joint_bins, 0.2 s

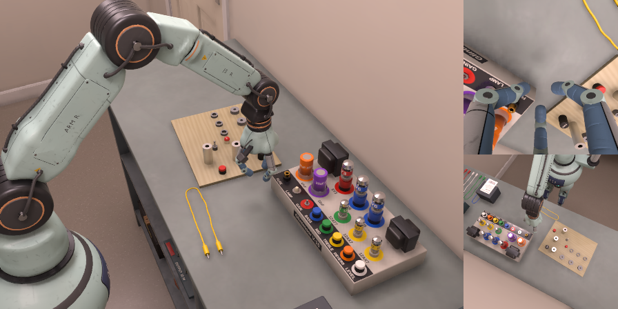R joints -2 36 94 -1 45 -91, 536 18 98, 1 -1 -100, -7 100 -1, 36, tips 0 -26 147, 22 13 147, -23 13 146. Torso joints 308. Base. Camera 84 -777 951, 32 68 -66, 89 -46 -4

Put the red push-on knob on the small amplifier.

117 124 136 128 124 118 65 128 128 128 128 128 128 128 128 128 128 128 128 128
